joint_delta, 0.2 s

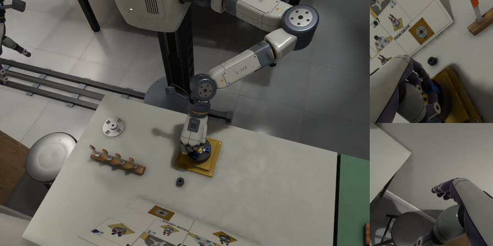R joints 96 58 -69 112 -106 91 -129, 540 -253 291, 0 0 -100, 100 0 0, 96, tips 15 -12 123, 21 106 124, 4 106 125, -13 107 122, -28 104 102. L joints 94 70 -109 118 47 -54 64, 540 308 62, 5 2 -100, -100 0 -5, 3, tips 17 -33 106, 18 -58 108, 6 -45 63, -10 -43 56, -22 -42 51. Torso joints 627. Camera 850 448 834, -44 -21 -87, -32 94 -7

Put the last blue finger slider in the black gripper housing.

L497499500499498502502497t500495497i501508495m500500501r500500500l501500500
